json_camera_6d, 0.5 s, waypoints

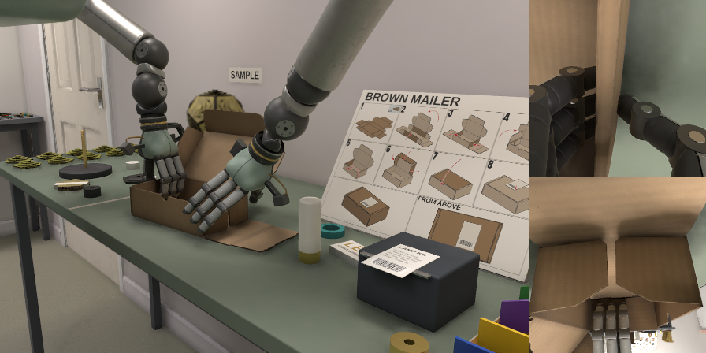R -74 62 931, -47 69 55, -61 19 -77, 126, tips 0 -83 139, 23 86 140, 0 86 139, -23 86 139. L -234 39 1084, 8 98 18, -79 -4 61, 3, tips 0 7 141, 23 -14 145, 0 -14 145, -23 -15 145. Base. Camera 322, 0 -97 -23
{"right": {"position": [-0.074, 0.062, 0.931], "rotation": [0.631, 0.699, -0.336, -0.613, 0.185, -0.768], "gripper": 0.126, "thumb": [0.000, -0.083, 0.139], "index": [0.023, 0.086, 0.140], "middle": [0.000, 0.086, 0.139], "ring": [-0.023, 0.086, 0.139]}, "left": {"position": [-0.234, 0.039, 1.084], "rotation": [-0.603, 0.190, -0.775, -0.794, -0.042, 0.607], "gripper": 0.003, "thumb": [0.000, 0.007, 0.141], "index": [0.023, -0.014, 0.145], "middle": [0.000, -0.014, 0.145], "ring": [-0.023, -0.015, 0.145]}, "base": [0.000, 0.000, 0.000]}

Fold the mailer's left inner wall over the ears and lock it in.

{"right": {"position": [-0.112, 0.014, 0.910], "rotation": [0.736, 0.505, -0.451, -0.606, 0.191, -0.772], "gripper": 0.126, "thumb": [0.000, -0.089, 0.137], "index": [0.023, 0.086, 0.140], "middle": [0.000, 0.086, 0.139], "ring": [-0.023, 0.087, 0.139]}, "left": {"position": [-0.257, 0.034, 1.108], "rotation": [-0.603, 0.190, -0.775, -0.794, -0.042, 0.607], "gripper": 0.000, "thumb": [0.000, -0.007, 0.135], "index": [0.023, -0.002, 0.141], "middle": [0.000, -0.002, 0.140], "ring": [-0.023, -0.003, 0.140]}, "base": [0.000, 0.000, 0.000]}
